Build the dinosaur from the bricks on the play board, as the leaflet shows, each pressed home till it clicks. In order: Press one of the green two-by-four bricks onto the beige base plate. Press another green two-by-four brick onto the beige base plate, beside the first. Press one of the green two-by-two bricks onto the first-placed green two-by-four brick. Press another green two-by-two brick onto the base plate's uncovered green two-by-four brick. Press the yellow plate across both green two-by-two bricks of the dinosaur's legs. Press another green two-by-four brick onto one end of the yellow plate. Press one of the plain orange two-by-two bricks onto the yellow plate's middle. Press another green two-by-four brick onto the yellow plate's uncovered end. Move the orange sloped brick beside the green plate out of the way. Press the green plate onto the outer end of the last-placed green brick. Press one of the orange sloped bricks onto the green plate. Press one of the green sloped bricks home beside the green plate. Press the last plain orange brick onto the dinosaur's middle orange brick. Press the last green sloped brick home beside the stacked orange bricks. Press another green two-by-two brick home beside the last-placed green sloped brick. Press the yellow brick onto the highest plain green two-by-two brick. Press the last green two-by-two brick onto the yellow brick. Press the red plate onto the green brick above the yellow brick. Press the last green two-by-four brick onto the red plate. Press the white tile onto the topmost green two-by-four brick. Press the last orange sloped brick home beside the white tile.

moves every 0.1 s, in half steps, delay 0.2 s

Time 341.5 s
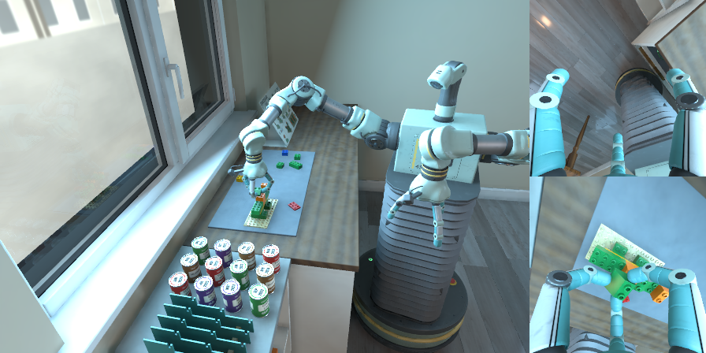C531 R484675516499600500526500597029t500481631i522510632m478510632e533589563 L603645427501600500411500545142t500582647i571459647m429459647e673594432

hold
hold
hold
hold
Rm516496491
hold
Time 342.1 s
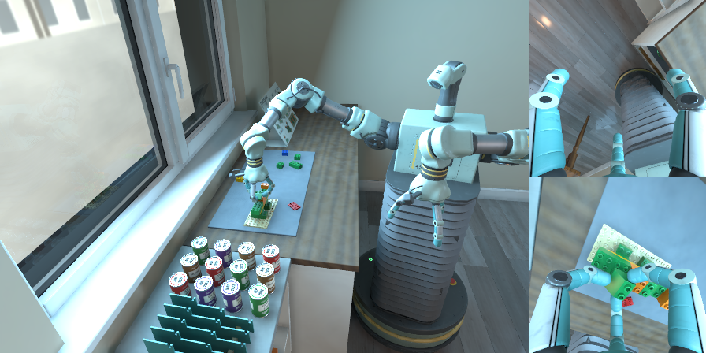C531 R485677515499600500527501596029t500481631i522510632m478511632e532590562 L603645427501600500411500545142t500582647i571459647m429459647e673594432

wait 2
R500496500502500501500
R498500499
R498506499
R500514500
R502522501
R503524503
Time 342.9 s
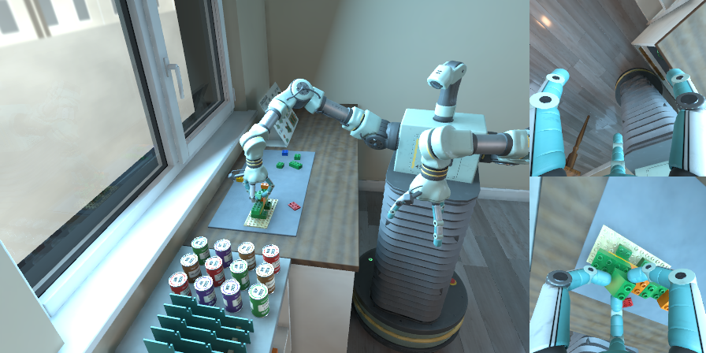C531 R484678515499600500527500596029t500481631i522510632m478511632e532590561 L603645427501600500411500545142t500582647i571459647m429459647e673594432

R505522504
R505516504t500505497i484496491
R505512504
R505510504m516497491
Ri484496492
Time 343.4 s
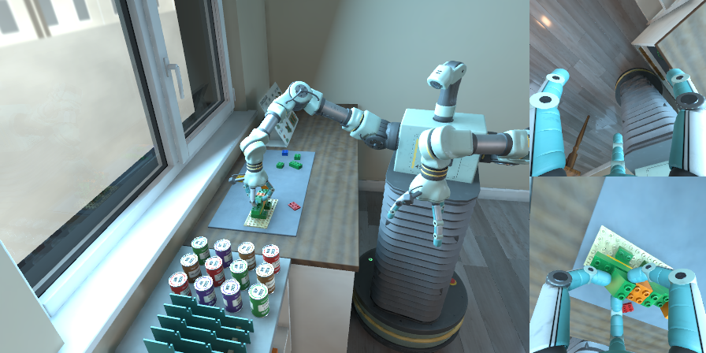C531 R484683515499600500527500596029t500481631i522510632m478511632e530592561 L603645427501600500411500545142t500582647i571459647m429459647e673594432

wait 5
Rt500505498
Ri483497491
hold
hold
R503498503t500502499i491498496m509498496
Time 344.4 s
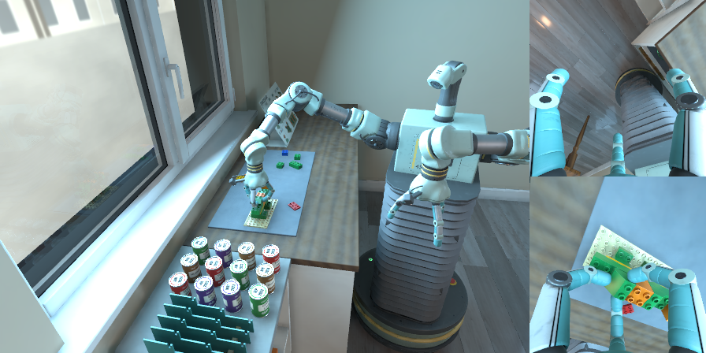C531 R484683515498600500527500596029t500481632i522511632m478511632e530593561 L603645427501600500411500545142t500582647i571459647m429459647e673594432

Rt500499500i500499500m501500500
Rt500498500i501501500m499501500
Rt500497500i503502500m498502500
Rt500496500i504502500m496502500
Rt500491501i505504501m494504502
Ri503503500m497503500
Rt500494501i501502500m499502500
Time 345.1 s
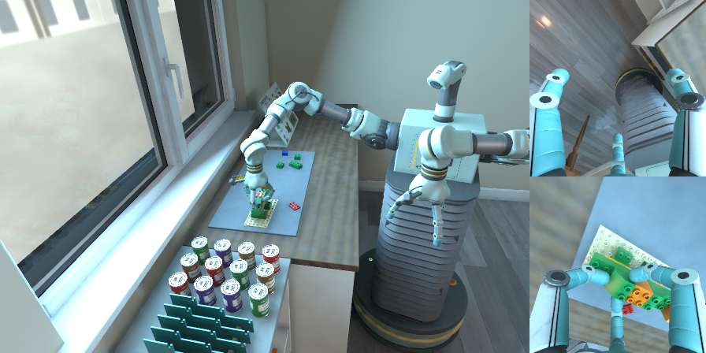C531 R484684515499600500527500596035t500478632i525512632m476512632e530593561 L603645427501600500411500545142t500582647i571459647m429459647e673594432

hold
hold
Ri500501500
R503494500
R503484500
R503472500
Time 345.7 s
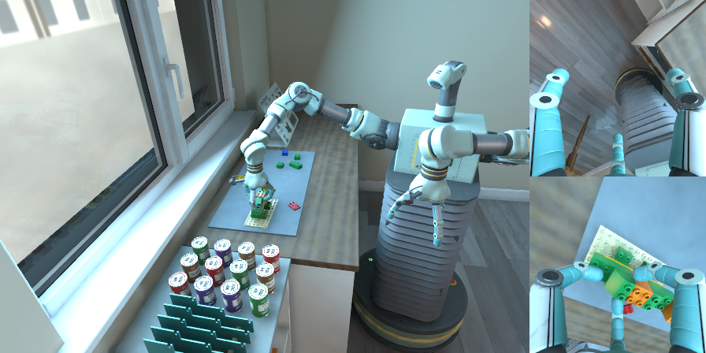C531 R484684515499600500527500596046t500469633i527515633m473515633e530593561 L603645427501600500411500545142t500582647i571459647m429459647e673594432

R504460501
R503458503
R503466503
hold
hold
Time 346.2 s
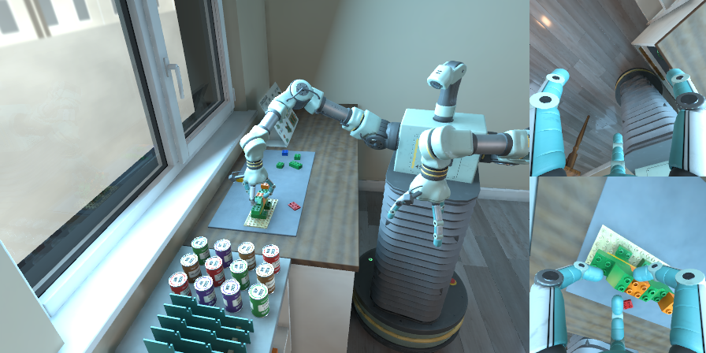C531 R484679515498600500526500596046t500469633i527516633m473515633e531591561 L603645427501600500411500545142t500582647i571459647m429459647e673594432

hold
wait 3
Rt500503500i495497500m505498500
R503496503498500499500
Rt500505500m505498500
Rt500506500i495497500m505497500
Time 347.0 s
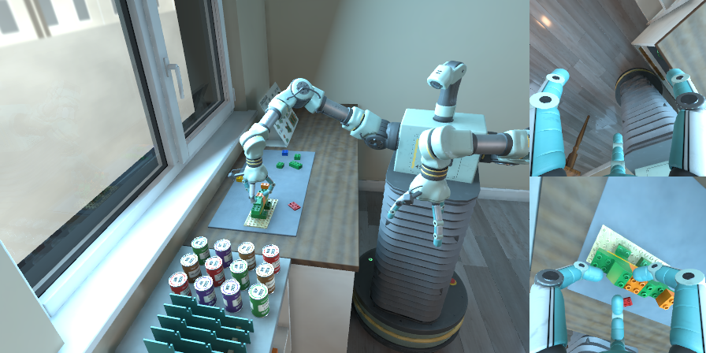C531 R484677515499600500527500596044t500470633i526515633m474515633e532590561 L603645427501600500411500545142t500582647i571459647m429459647e673594432

Ri495497500m504497500
R505496504t500503500i495497500m504497500
Rt500503500i495497500m505497500
Rt500503500i495497500m505498500
R505498504t500504500i495497500m505498500
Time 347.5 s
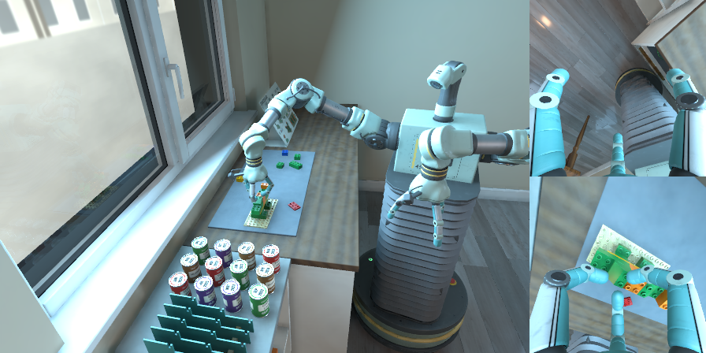C531 R484677515499600500527501596029t500477633i519511633m481511633e532590562 L603645427501600500411500545142t500582647i571459647m429459647e673594432

Rt500504500i495497500m505497500
Rt500504500i495497500m504497500
R506496502t500505500i495497500m505497500
Rt500505500i495497500m505497500
Rt500505500i495497500m505497500
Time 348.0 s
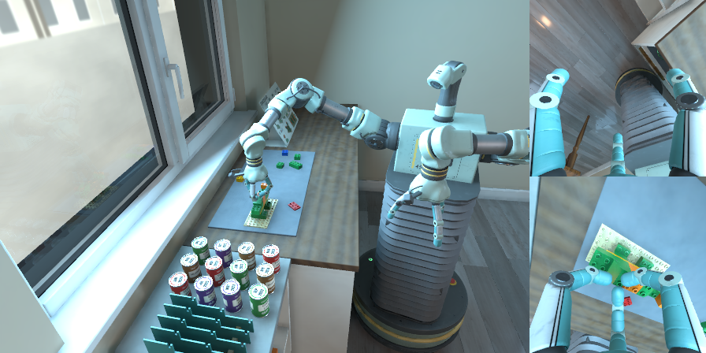C531 R484677516499600500527501596013t500483633i511506633m488507633e532590562 L603645427501600500411500545142t500582647i571459647m429459647e673594432

R503500503t500505499i495497499m505497499
R503504503t500505499m504498499
R502510501t500505500i497499499
R503512500t500505500
R503514500t500502498i496498497m504498497
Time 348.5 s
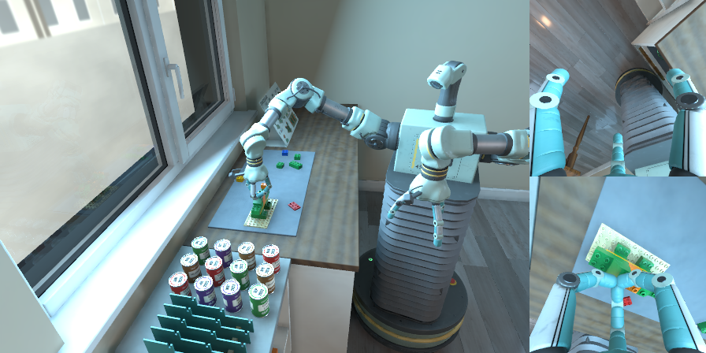C531 R485678516499600500527501596000t500490633i506503634m493503634e532590563 L603645427501600500411500545142t500582647i571459647m429459647e673594432

R504518501t500502497i494497496m506497496
R503522503t500502498
R503524503m505497498
hold
R502524504i495497498m504497498
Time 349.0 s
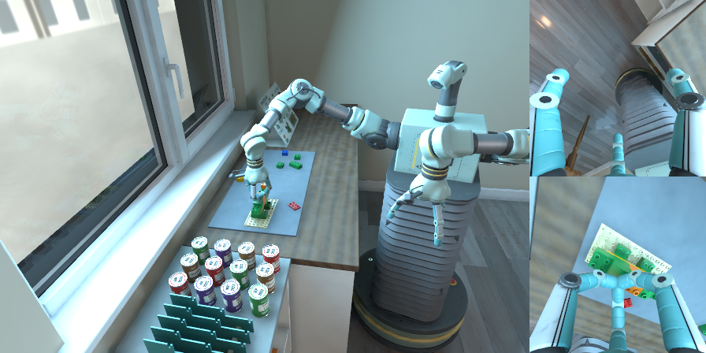C531 R485679516499600499526501596000t500492632i506503633m494504632e531591562 L603645427500600500411500545142t500582647i571459647m429459647e673594432

Ri496497498
Rm503497499
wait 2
R502514504i497497499
R502506504m502497499
R502496504t500501500
R502484504i498497499
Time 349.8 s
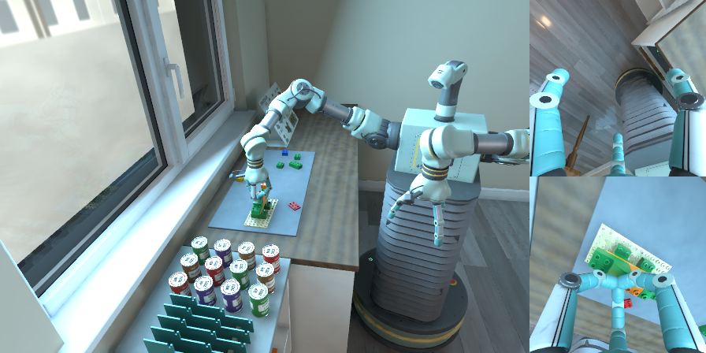C531 R485679516498600500526501596000t500492632i506503632m494504631e531591562 L603645427500600500411500545142t500582647i571459647m429459647e672594432

R503476503m502497499
R503470503m502498499
R506474502500500500500t500496500i504501499m496501500
Rt500485502i515508500m485508501
R504490501t500482500i521511500m479512501
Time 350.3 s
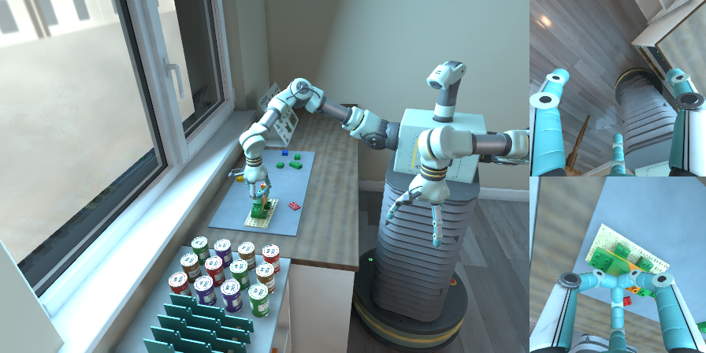C531 R484677516499600500526501596000t500491633i507503633m493503632e532590562 L602645427501600500411500545142t500582647i571459647m429459647e673594432

Rt500482500i518511500m482511500
hold
Rt500495500i504503500m496503500
Rm499501500
Rm501500500
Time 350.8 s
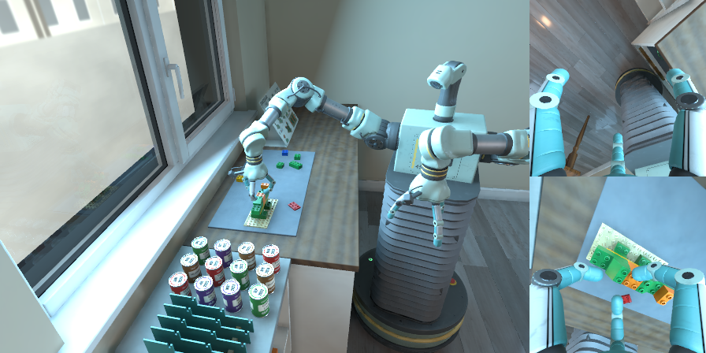C531 R485675516500600500527500596047t500469633i528515632m472515633e532589562 L603645427501600500411500545142t500582647i571459647m429459647e673594432

Ri499501500
hold
hold
Rt500501500i499500500m501500500
hold
R502498501
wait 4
Rt500503500i496497500m504498500
hold
Ri496497500m504497500
Rt500506499i496498500m504497500
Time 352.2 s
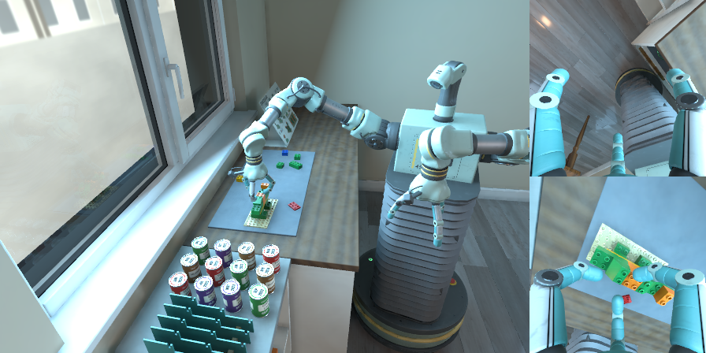C531 R485676516500600500527500596044t500470633i526515633m474515633e532589562 L603645427501600500411500545142t500582647i571459647m429459647e673594432

Ri496498500m504498500
Ri496498500m505498500
Rt500503500i496498500m505498500
Rt500503500i496498500m504497500
Rt500503500i496498500m504497500
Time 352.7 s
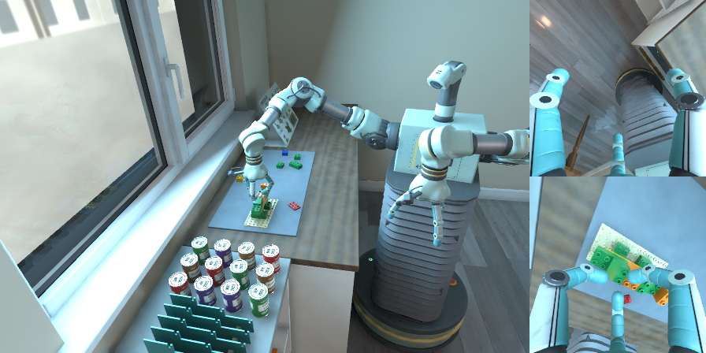C531 R485676516500600500527500596030t500477632i520511633m480511633e532589562 L603645427501600500411500545142t500582647i571459647m429459647e673594432

Rt500503500i496497500m504497500
Rt500504500i496497500m505498500
Rt500504500i496497500m505498500
Rt500504500i495498500m505497500
Rt500504500i495498500m505497500
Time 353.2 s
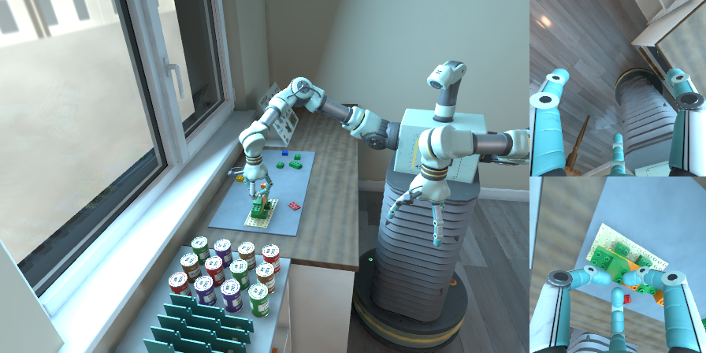C531 R485676516500600500527500596017t500482632i514508633m487507633e532589562 L603645427501600500411500545142t500582647i571459647m429459647e673594432

Rt500504500i495498500m505497500
Rt500505500i495497500m505497500
Rt500505500i495497500
Rt500505500
R504498501t500505500
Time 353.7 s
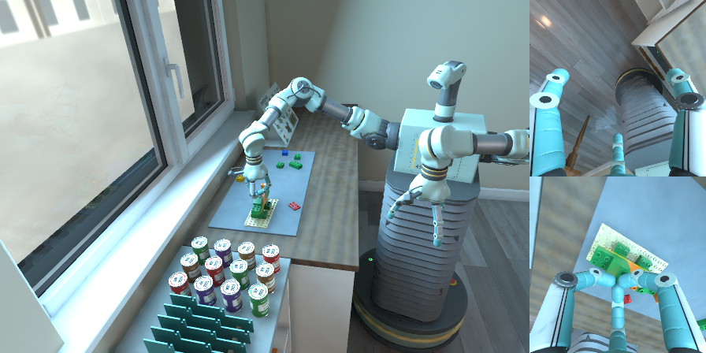C531 R485676516500600500527500596003t500488633i508504633m494504633e532589562 L603645427501600500411500545142t500582647i571459647m429459647e673594432

R504500501t500501499i497499498m503499498
Rt500503498i494497496m506497496
R503502503
Rt500503498
R503502500i494497496
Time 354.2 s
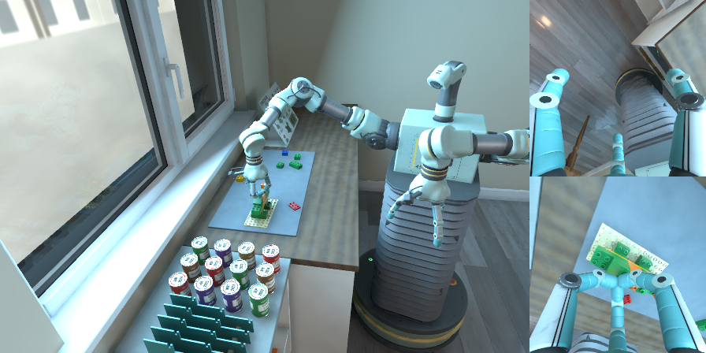C531 R485676516500600500527500596000t500491633i506504634m493503634e532590562 L603645427501600500411500545142t500582647i571459647m429459647e673594432

R503502500
hold
R504502501
hold
R504502501
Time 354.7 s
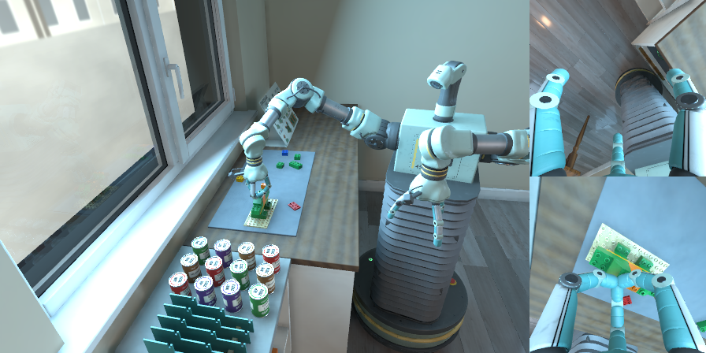C531 R485677516500600500527500596000t500492633i506503634m494503634e532590562 L603645427501600500411500545142t500582647i571459647m429459647e673594432

hold
R503502500
R503504500
R503508503
R503510503
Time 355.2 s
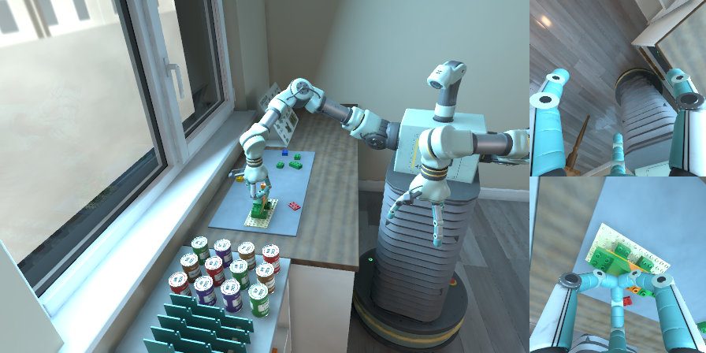C531 R485678516500600500527500596000t500492633i506503634m494503634e532590562 L603645427501600500411500545142t500582647i571459647m429459647e673594432

R503512503
R503516503
R503520503
R502524501i495497497m505498497
R500526503t500502499
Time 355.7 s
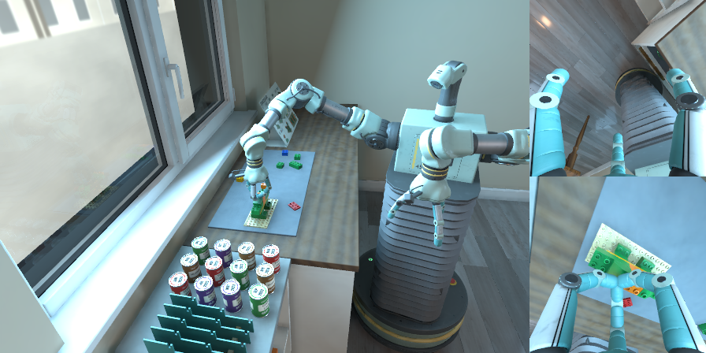C531 R485679516499600500527501596000t500492633i506503634m494503633e531591562 L603645427500600500411500545142t500582647i571459647m429459647e673594432

Ri496497497m504498498
Ri496497498
R502524504t500501500
Ri497497499m503497499
hold
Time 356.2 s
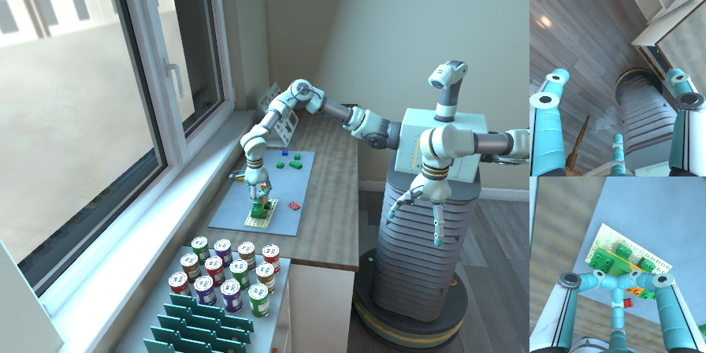C531 R485679516499600500527501596000t500492631i506503632m494503631e531592561 L603645427500600500411500545142t500582647i571459647m429459647e672594432

Ri497497499
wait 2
R502516504i498497499m502497499
R502508504
R502496504
R502486504
R502478504
R503472503t500501500i499498499m502498499
Rt500495501i504501500m496502500
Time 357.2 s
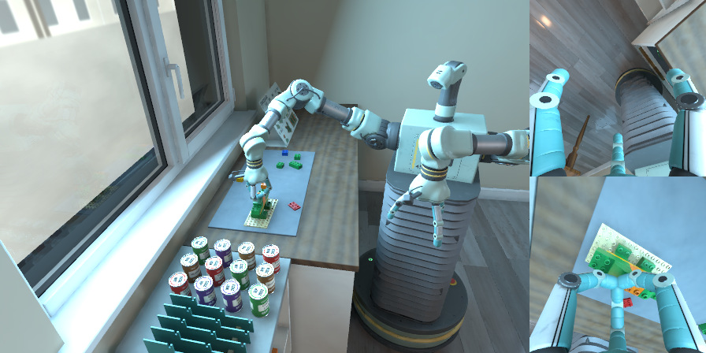C531 R485679516500600500527500596000t500492632i507503633m493503632e531591562 L602645427501600500411500545142t500582647i571459647m429459647e672594432

Rt500484501i515508501m484508501
R504490501t500479501i522511500m478512500
Rt500482501i518510500
hold
Rm497503500
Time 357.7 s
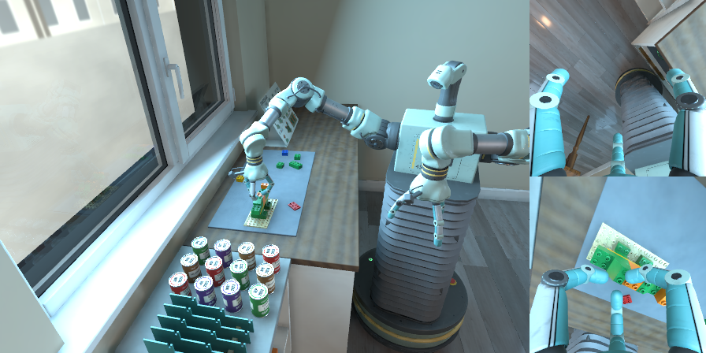C531 R485676516500600500527500596035t500474633i523511633m477511633e532590562 L603645427500600500411500545142t500582647i571459647m429459647e673594432

Ri501502500
Rt500501499i499501500
Rm501500500
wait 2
Rt500504500i496498500m505498500
hold
Ri495498500m504498500
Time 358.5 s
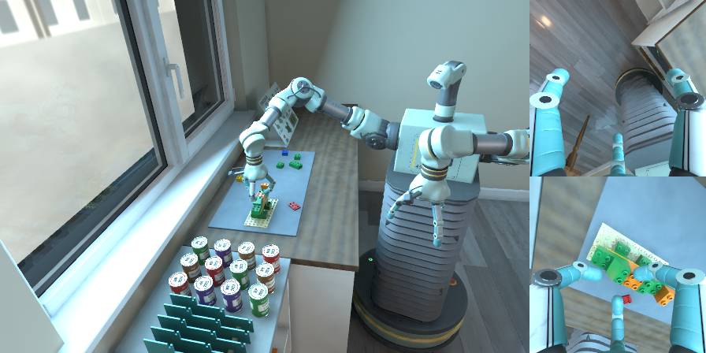C531 R485676516500600500527500596047t500469633i528515633m473515633e532589562 L603645427501600500411500545142t500582647i571459647m429459647e673594432

Rt500505500i495498500m504497500
Rt500506500i495498500m504497500
Ri495497500m504498500
Rt500503500i495497500m505498500
Rt500503500i495497500m504498500
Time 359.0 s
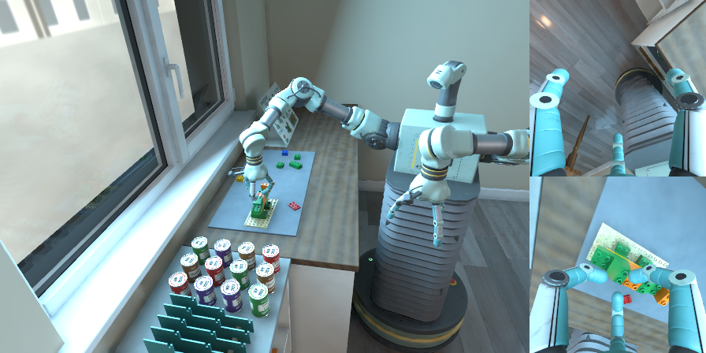C531 R485676516500600500527500596031t500477633i521512633m479512633e532589562 L603645427501600500411500545142t500582647i571459647m429459647e673594432

Rt500503500i495497500m504497500
Rt500504500i495497500m504497500
Rt500504500i495497500m504497500
Rt500504500i495497500m505498500
Rt500505500i495497500m505498500
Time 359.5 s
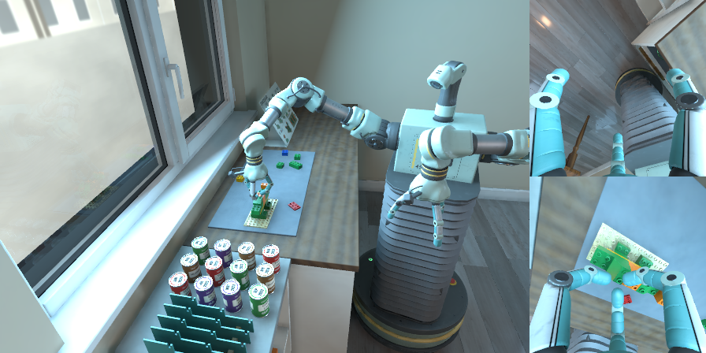C531 R485676516500600500527500596017t500482633i513508633m485508633e532589562 L603645427501600500411500545142t500582647i571459647m429459647e673594432

Rt500505500i495497500m505498500
Rt500505500i495497500m505497500
Rt500505500i495497500m505497500
Rt500505499i497498499m505497499
Rt500506499m504498499
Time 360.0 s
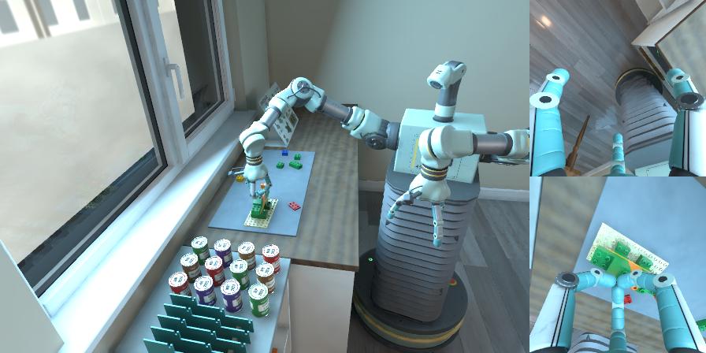C531 R485676516500600500527500596002t500489633i506504634m492505633e532589562 L603645427501600500411500545142t500582647i571459647m429459647e673594432

Rt500502498i496498496m503498497
R504498501t500503498i494497496m505497497
R504500501
hold
R503502503
hold
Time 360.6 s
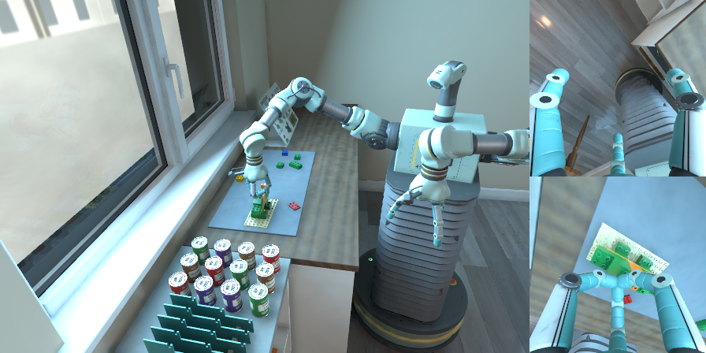C531 R485676516499600500527500596000t500492633i506503634m494504634e532590562 L603645427501600500411500545142t500582647i571459647m429459647e673594432

R504500501
R504500501i495497496m504498497
R504500501
R504500501
R504500501i496497496
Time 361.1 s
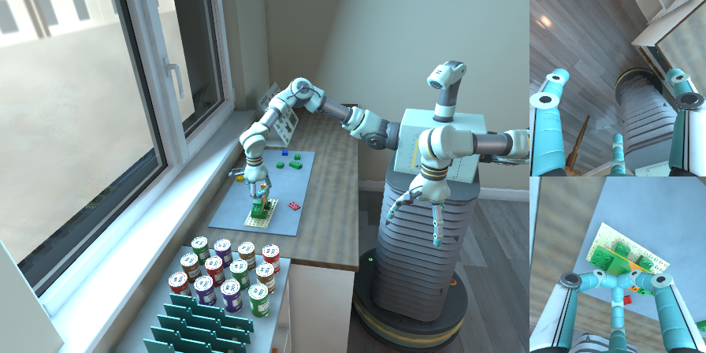C531 R485677516499600500527500596000t500492633i506503634m494503634e532590562 L603645427501600500411500545142t500582647i571459647m429459647e673594432

hold
R504502501m503498497
R502504501t500502498
R502508501
R502510501
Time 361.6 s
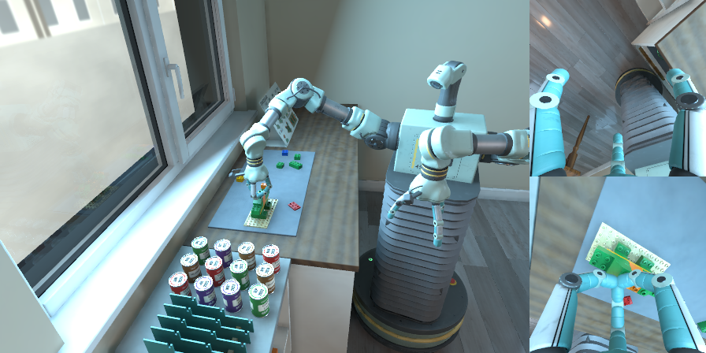C531 R485677516500600500527500596000t500492633i506503634m494504633e532590562 L603645427501600500411500545142t500582647i571459647m429459647e673594432

R504512501
R504512501
R503516503
R503520503
R503522503i497498498
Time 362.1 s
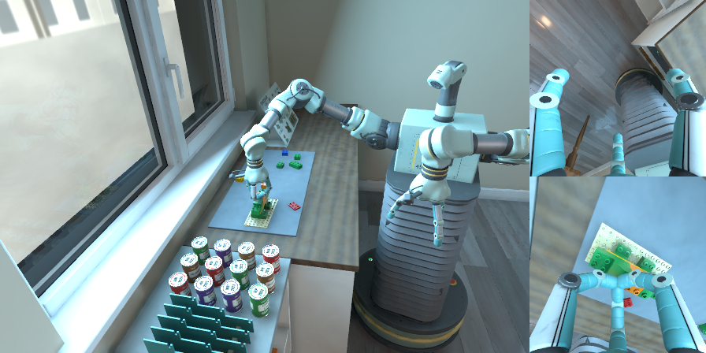C531 R485679516499600500526501596000t500492632i506503633m494503632e531591562 L603645427500600500411500545142t500582647i571459647m429459647e673594432

R503522503m502498499
Rt500501500
Ri497498499m502497499
hold
hold
R502522504
Rt500500501i497499500m501497500
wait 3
